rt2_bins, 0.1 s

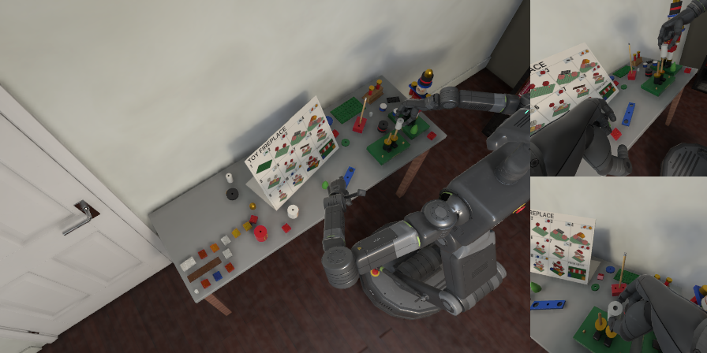R 465 -137 211, -6 50 -87, 99 11 0, 12, tips 15 28 124, 15 64 126, 7 45 63, -10 42 56, -22 42 51. L 332 262 189, -16 -39 -91, -92 39 0, 29, tips 16 -17 107, 16 -77 108, 7 -44 74, -10 -40 66, -22 -39 60. Base. Camera -108 810 1684, 42 -19 -89, -55 -83 -8

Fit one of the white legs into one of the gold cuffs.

0 128 128 127 128 126 128 255 128 128 128 128 128 128 128 128 128 128 128 128 128 128 128 128 128 128 128 128 128 179 128 128 128 128 128 128 128 128 128 128 128 128 128 128 128 128 128 128
